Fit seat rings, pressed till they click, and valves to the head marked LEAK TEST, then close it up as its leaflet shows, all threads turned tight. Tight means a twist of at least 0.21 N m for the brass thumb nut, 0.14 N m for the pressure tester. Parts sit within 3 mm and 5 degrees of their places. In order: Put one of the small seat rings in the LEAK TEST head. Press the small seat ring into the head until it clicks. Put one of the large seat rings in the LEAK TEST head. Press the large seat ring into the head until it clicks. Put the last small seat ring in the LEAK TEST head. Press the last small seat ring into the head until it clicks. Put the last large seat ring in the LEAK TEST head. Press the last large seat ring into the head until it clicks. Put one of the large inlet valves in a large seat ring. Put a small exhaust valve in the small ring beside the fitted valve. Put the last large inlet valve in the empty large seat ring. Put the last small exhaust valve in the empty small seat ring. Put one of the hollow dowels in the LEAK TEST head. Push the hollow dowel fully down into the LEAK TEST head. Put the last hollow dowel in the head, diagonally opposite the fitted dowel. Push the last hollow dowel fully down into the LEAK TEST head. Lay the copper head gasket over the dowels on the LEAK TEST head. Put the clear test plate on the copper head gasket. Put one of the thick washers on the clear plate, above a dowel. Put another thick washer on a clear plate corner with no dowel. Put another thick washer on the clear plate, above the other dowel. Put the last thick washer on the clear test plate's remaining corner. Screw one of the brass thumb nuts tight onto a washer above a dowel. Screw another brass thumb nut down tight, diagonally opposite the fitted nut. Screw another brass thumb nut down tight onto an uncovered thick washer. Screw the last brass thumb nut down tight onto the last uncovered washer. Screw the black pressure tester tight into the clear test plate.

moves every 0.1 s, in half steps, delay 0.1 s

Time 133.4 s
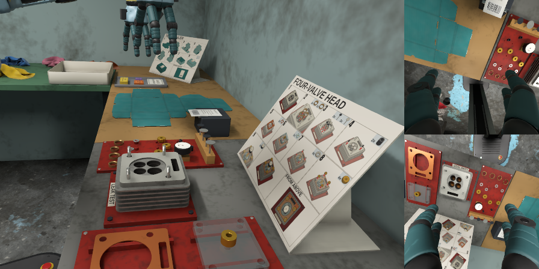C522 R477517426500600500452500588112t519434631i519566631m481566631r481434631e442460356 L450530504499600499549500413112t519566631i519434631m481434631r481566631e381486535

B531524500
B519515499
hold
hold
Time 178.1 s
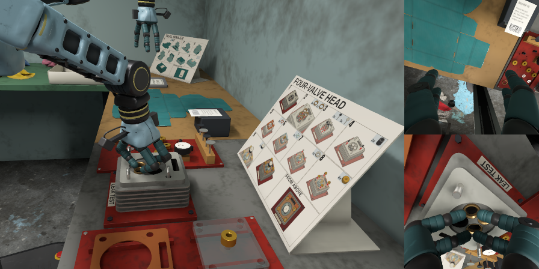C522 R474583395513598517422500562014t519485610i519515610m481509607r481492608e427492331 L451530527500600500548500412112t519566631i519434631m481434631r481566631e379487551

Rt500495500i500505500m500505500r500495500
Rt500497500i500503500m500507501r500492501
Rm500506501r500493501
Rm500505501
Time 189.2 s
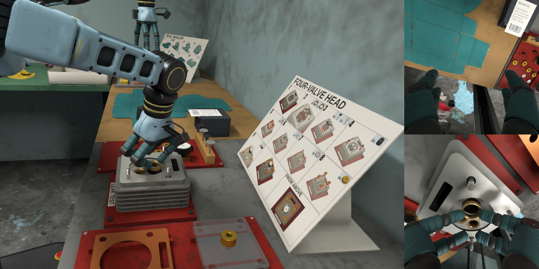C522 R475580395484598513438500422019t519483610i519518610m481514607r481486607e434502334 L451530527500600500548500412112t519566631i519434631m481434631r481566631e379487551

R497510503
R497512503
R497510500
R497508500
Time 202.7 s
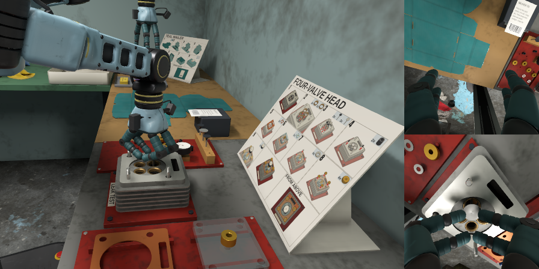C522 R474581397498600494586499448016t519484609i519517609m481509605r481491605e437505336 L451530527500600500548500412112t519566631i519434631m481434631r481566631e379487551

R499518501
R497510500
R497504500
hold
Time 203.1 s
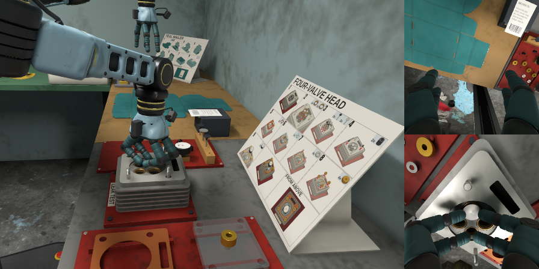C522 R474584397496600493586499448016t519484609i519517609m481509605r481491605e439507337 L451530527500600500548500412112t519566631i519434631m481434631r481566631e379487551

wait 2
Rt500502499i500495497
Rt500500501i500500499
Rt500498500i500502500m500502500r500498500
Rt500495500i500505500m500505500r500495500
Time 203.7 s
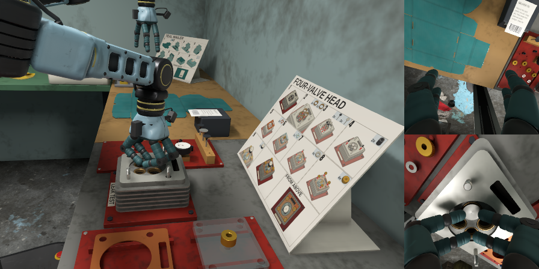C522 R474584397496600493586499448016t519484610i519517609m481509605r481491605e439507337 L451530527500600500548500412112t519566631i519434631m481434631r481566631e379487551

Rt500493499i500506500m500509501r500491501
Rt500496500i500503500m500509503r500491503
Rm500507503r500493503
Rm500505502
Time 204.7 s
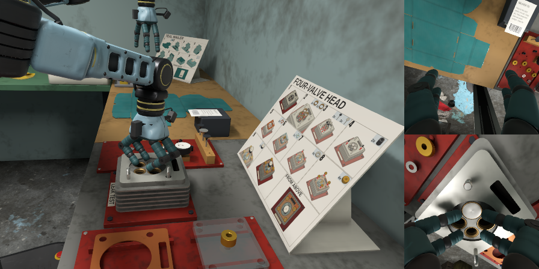C522 R474583397496600493586499448027t519479609i519522609m481521609r481479609e439507337 L451530527500600500548500412112t519566631i519434631m481434631r481566631e379487551

R518446530r500499500
R533444554
R553452587
R565466609e580554595
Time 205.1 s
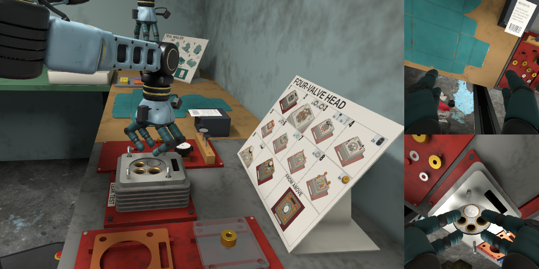C522 R479575404496600493586500448028t519478609i519522609m481522609r481478609e444510342 L450530527500600500548500412112t519566631i519434631m481434631r481566631e379487551

R574482620e582552615
R576494626500500500500
R576504626
R575512625
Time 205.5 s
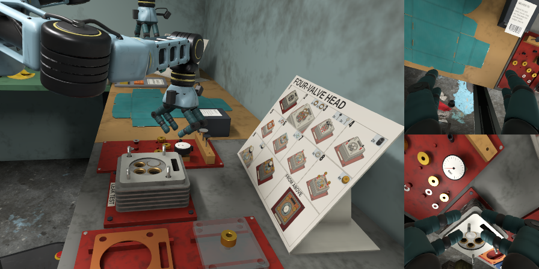C522 R492573425495600493585501448028t519478609i519522609m481522609r481478609e457519363 L451530527500600500548500412112t519566631i519434631m481434631r481566631e379487551

R571520618
R566528606
R551534582
R535534557
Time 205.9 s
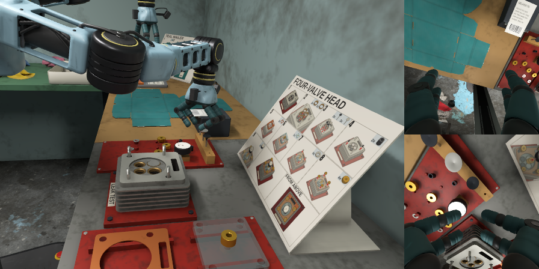C522 R504577444494600492585501448028t519478609i519522609m481522609r481478609e463521385 L451530527500600500548500412112t519566631i519434631m481434631r481566631e378487551

R518524530
hold
R500504500
hold
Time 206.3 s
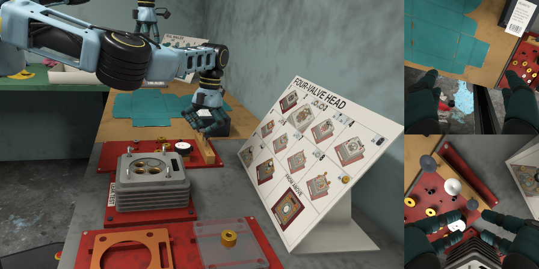C522 R506580448495600493586500448028t519478609i519522609m481522609r481478609e463522390 L450530527500600500548500412112t519566631i519434631m481434631r481566631e378487551

hold
hold
hold
R500512500
R501522499
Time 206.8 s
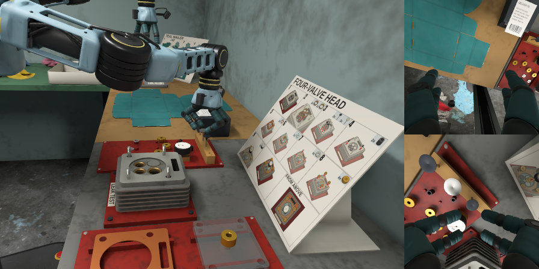C522 R507581448496600493586500448028t519478609i519522609m481522609r481478609e463522390 L451530527500600500548500412112t519566631i519434631m481434631r481566631e378487551

R501530499
R499528499
R497522497
R499514499
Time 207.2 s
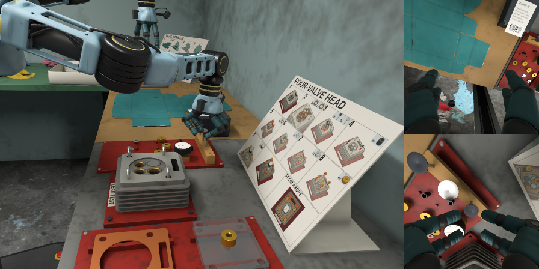C522 R507586448495600493585500448028t519478609i519522609m481522609r481478609e462524391 L451530527500600500548500412112t519566631i519434631m481434631r481566631e378487551

R499506499
hold
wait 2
Rt500505500i500495500m500495500r500505500
hold
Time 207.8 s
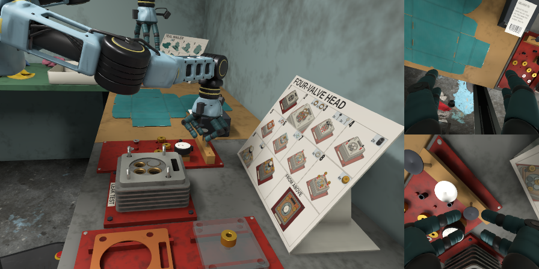C522 R507587448496600493586500448026t519478609i519521609m481521609r481479609e462524391 L451530527500600500548500412112t519566631i519434631m481434631r481566631e378487551

Rt500505500i500495500m500495500r500505500
Rt500505500i500495500m500495500r500505500
Rt500505500i500495500m500495500r500505500
Rt500500499i500500499m500495500r500505500
Rt500499499m500495500r500505500
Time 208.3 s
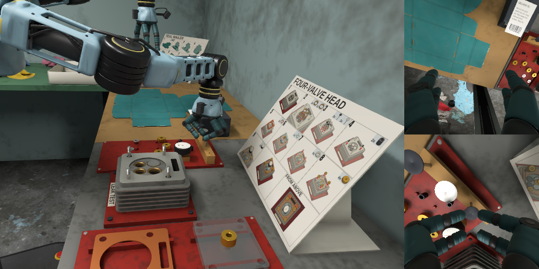C522 R507586448496600493586500448015t519485610i519516610m481514609r481486609e462524391 L450530527500600500548500412112t519566631i519434631m481434631r481566631e378487551

Rt500502499i500498498m500499499r500501499
Rt500504498i500495497m500498497r500503497
hold
Rt500503499i500495498
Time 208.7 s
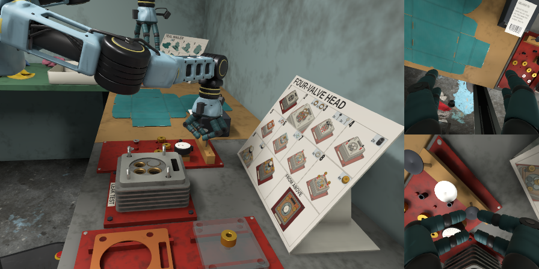C522 R507587448496600493586500448012t519486608i519515608m481511607r481489608e462524391 L451530527500600500548500412112t519566631i519434631m481434631r481566631e378487551

Rt500503499i500495498m500498499
Ri500494498
Rt500504498i500493497m500498499r500502499
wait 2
R496480498
R496460498
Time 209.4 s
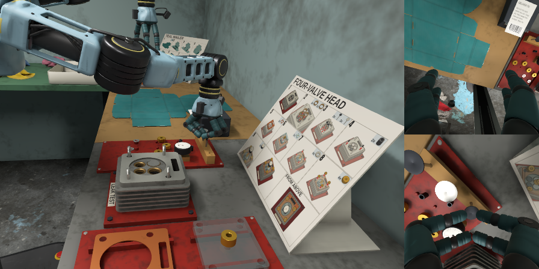C522 R507586448496600493586500448012t519486608i519514609m481509605r481492606e462524391 L450530527500600500548500412112t519566631i519434631m481434631r481566631e378487551

R496436496500496500500
R489424488500492500500t500505498i500493496m500498500r500501500
R471416461500476500500
R453414431500458500500
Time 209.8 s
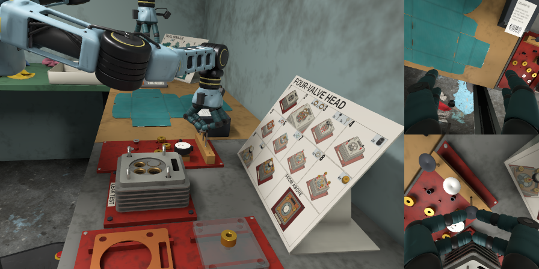C522 R506576447496600493587500451011t519486609i519514609m481508605r481492606e463520387 L451530527500600500548500412112t519566631i519434631m481434631r481566631e378487551

R434422400500440500500
R423434382501428501500
R417448372501422501500
R411460369500418503500
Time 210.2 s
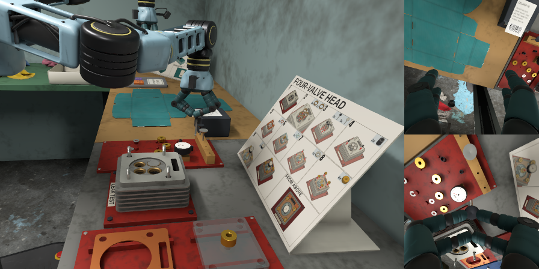C522 R496563430500600493599499483011t519487609i519514609m481507606r481492606e458515363 L451530527500600500548500412112t519566631i519434631m481434631r481566631e378487551

R411472369500418503500
R410488371498416504500
R414508378500420503500
R420528391498426504500
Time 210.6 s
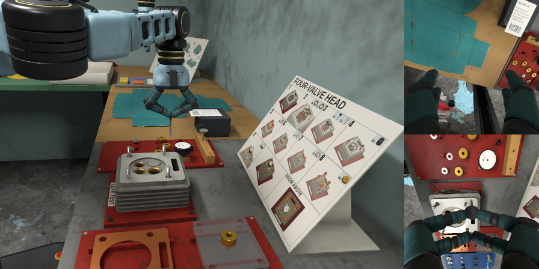C522 R482559408504600495595498531011t519487609i519514609m481507606r481492606e442506340 L451530527500600500548500412112t519566631i519434631m481434631r481566631e379487551

R438546421500446506500
R460552450498466504500
R481540477500484503500
hold
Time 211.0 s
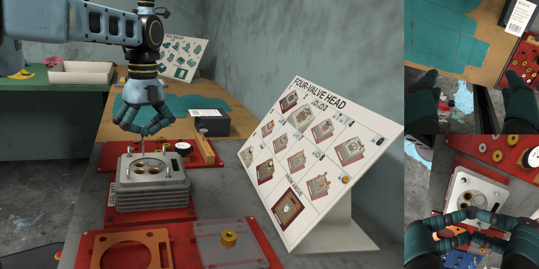C522 R472567395504600496581500558011t519487609i519514609m481507606r481492606e432499332 L450530527500600500548500413112t519566631i519434631m481434631r481566631e379487551

R496506498
hold
hold
R496506501506500503500
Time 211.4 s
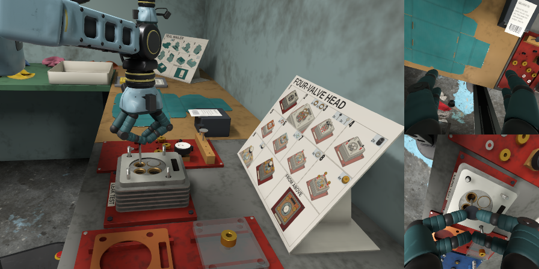C522 R472568395503600496580500560011t519487609i519514609m481507606r481492606e431499332 L451530527500600500548500412112t519566631i519434631m481434631r481566631e379487551

R499512501510500504500
R497520500511500506500
R497524500510500504500
R496528501
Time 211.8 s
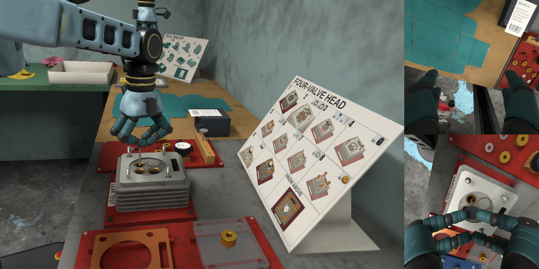C522 R472571395501600501580499560011t519487609i519514609m481507606r481492606e430498332 L451530527500600500548500412112t519566631i519434631m481434631r481566631e379487551

R497530500
R499530501
R499532501
R497534500497500497500
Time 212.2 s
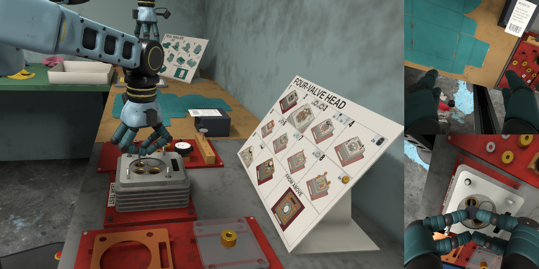C522 R472576395500600502580499560011t519487609i519514609m481507606r481492606e431499332 L451530527500600500548500412112t519566631i519434631m481434631r481566631e379487551

R496532501493500496500
R497528500487500493500
R497524500485500490500
R497516500486500491500
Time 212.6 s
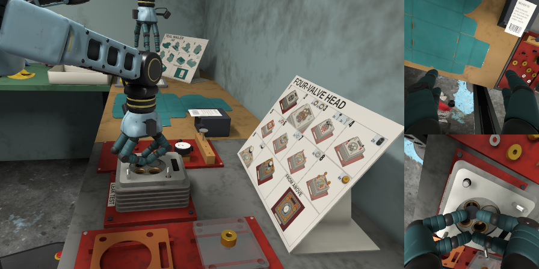C522 R472582395502600498580500560011t519487609i519514609m481507606r481492606e434502334 L451530527500600500548500412112t519566631i519434631m481434631r481566631e379487551

R497510500
R497504500
hold
hold
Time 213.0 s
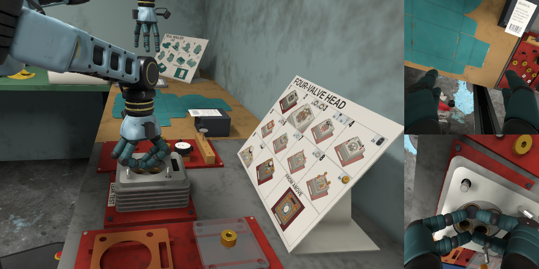C522 R472584395505600493580500560011t519486609i519514609m481507606r481492606e435503335 L451530527500600500548500412112t519566631i519434631m481434631r481566631e379487551

hold
Rt500504498i500494496
Rt500501499i500498499
Rt500499500i500501500m500501500r500499500
Rt500496500i500504500m500503500r500497500
Rt500494500i500506500m500506500r500494500
Rt500495500i500506500m500509502r500492502
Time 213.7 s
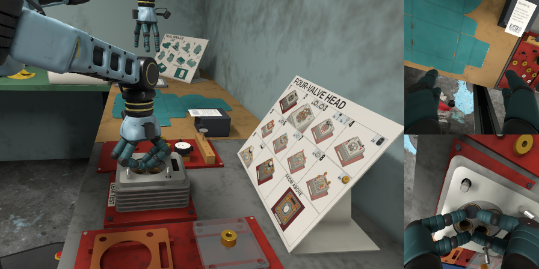C522 R472584395505600493580500560017t519483609i519517609m481509606r481490606e435503335 L451530527500600500548500412112t519566631i519434631m481434631r481566631e379487551

Rt500498500i500502500r500492503
Rm500506503
Ri500499500
Rt500499500r500498501
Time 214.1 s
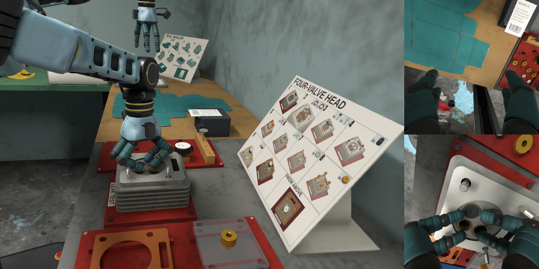C522 R472584395505600493580500560020t519482609i519519609m481518609r481482609e435503335 L451530527500600500548500412112t519566631i519434631m481434631r481566631e379487551

hold
Rm500501500
hold
Rm500501500
R497496500t500493500i500506500m500506500r500494500
R497480503t500491500i500508500r500493500
R500460508500504500500t500490501i500507500m500506501
R512440530500516500500t500495501i500503500r500497500
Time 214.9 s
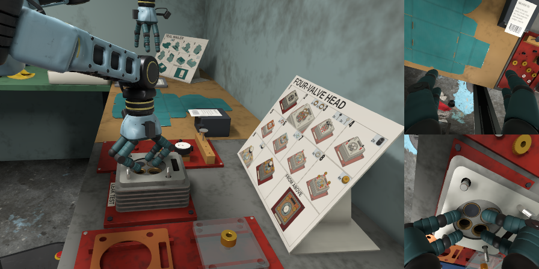C522 R472581395505600493580500559033t519475609i519525609m481523609r481476609e435503334 L451530527500600500548500412112t519566631i519434631m481434631r481566631e379487551

R527432554499530499500t500499500
R545442584500546500500
R556458607500558500500t500501500
R562476623500566500500e595560611
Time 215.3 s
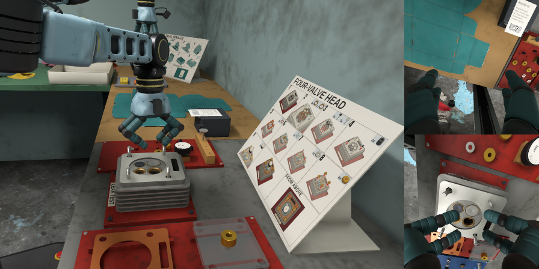C522 R478572407503600492592500539033t519475609i519525609m481525610r481476609e444509342 L451530527500600500548500412112t519566631i519434631m481434631r481566631e379487551

R562488629499568499500
R562500632500568497500
R562508632500568497500
R564516633500568497500
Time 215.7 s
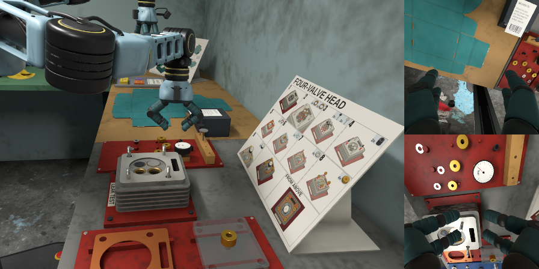C522 R490571429499600491600501500033t519476609i519525609m481525610r481476609e458518364 L451530527500600500548500412112t519566631i519434631m481434631r481566631e379487551

R562522632500568497500
R559528626500564497500
R554532614502560496500
R542536590502546496500
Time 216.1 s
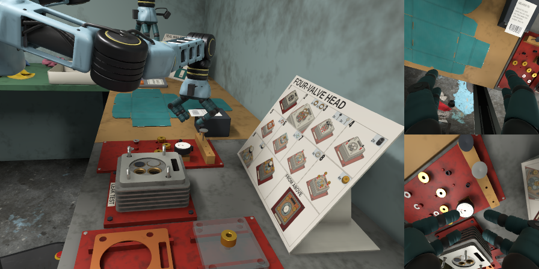C522 R500575451495599491593501462033t519476609i519525609m481525610r481476609e463521390 L451530527500600500548500412112t519566631i519434631m481434631r481566631e378487551

R530536563502532496500
R516528534502518496500
hold
hold
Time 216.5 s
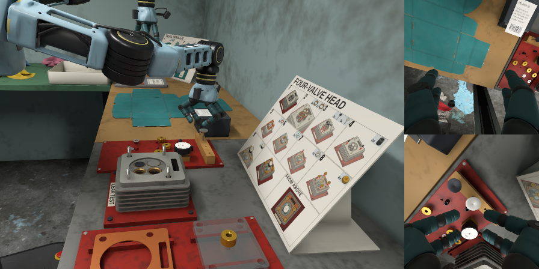C522 R504580459495600492586501448033t519476609i519525609m481525610r481476609e462522401 L450530527500600500548500412112t519566631i519434631m481434631r481566631e378487551

hold
hold
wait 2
R500498497
hold
